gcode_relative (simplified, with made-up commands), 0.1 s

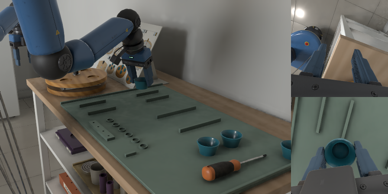R 529 -147 95, 34 5 -94, 15 -99 0, 56. L 416 457 82, 0 0 -100, 100 -9 0, 50. Base. Camera -285 -901 429, 70 63 -34, 67 -74 0

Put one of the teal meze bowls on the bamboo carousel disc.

T1 G91 G1 X8.1 Y27.1 Z1.6 A0.0 B-0.2 C3.1 S50.7
